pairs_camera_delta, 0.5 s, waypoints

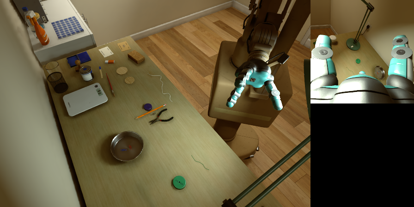R 277 -20 597, -37 87 -32, -92 -28 29, 133, tips 0 -80 120, 70 40 120, -70 40 120. Camera 1608, -4 -63 -77

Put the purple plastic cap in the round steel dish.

position x=+1 y=+11 z=+14
